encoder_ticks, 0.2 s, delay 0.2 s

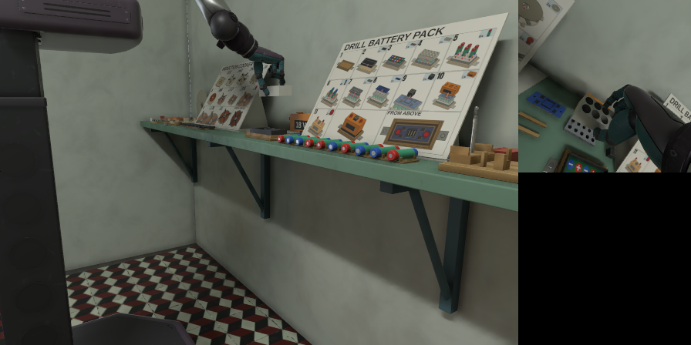R joints -44 57 -38 118 -4 -39 40, 573 77 946, 31 0 -95, 95 0 31, 27, tips 15 18 124, 16 76 125, 6 45 62, -10 43 56, -22 42 50. Torso joints 798. Base. Camera -60 -867 907, 51 84 -19, 85 -52 0
1550,2701,1616,3390,2005,1604,2503,27,15,18,124,16,76,125,6,45,62,-10,43,56,-22,42,50,798,0,0,2048

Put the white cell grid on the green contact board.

1620,2803,1645,3471,2013,1407,2500,12,16,36,121,17,60,122,6,45,62,-10,43,55,-22,42,50,798,0,0,2048
